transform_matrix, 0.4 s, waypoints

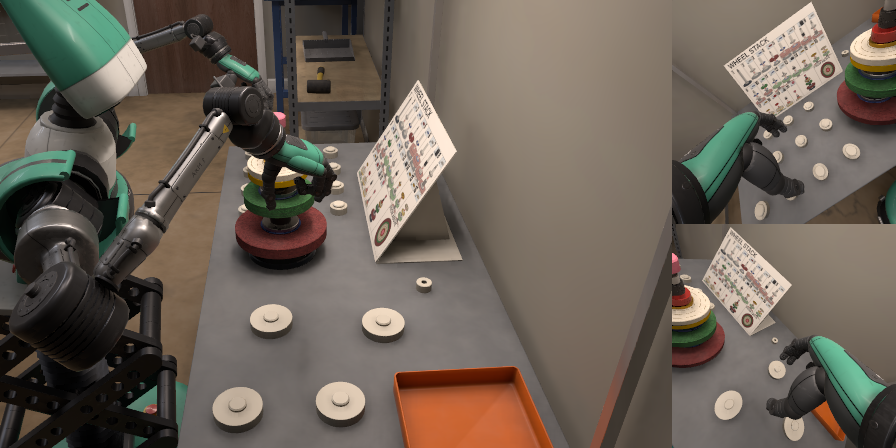R 431 -227 1079, -5 17 -98, 97 25 -1, 64, tips 15 8 124, 24 86 125, 7 86 125, -10 41 66, -22 39 60. L 407 354 998, -4 -16 -99, -97 26 0, 80, tips 15 1 124, 24 -94 125, 6 -95 125, -10 -40 66, -22 -39 59. Base. Camera 300 -1087 1574, 19 82 -53, 97 -22 0
right matrix: -0.243 0.969 -0.050 0.431 0.954 0.248 0.170 -0.227 0.177 -0.007 -0.984 1.079; gripper: 0.064; thumb: 0.015 0.008 0.124; index: 0.024 0.086 0.125; middle: 0.007 0.086 0.125; ring: -0.010 0.041 0.066; little: -0.022 0.039 0.060
left matrix: -0.258 -0.965 -0.045 0.407 -0.951 0.262 -0.164 0.354 0.170 0.000 -0.986 0.998; gripper: 0.080; thumb: 0.015 0.001 0.124; index: 0.024 -0.094 0.125; middle: 0.006 -0.095 0.125; ring: -0.010 -0.040 0.066; little: -0.022 -0.039 0.059
base: 0.000 0.000 0.000

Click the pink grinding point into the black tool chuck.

done
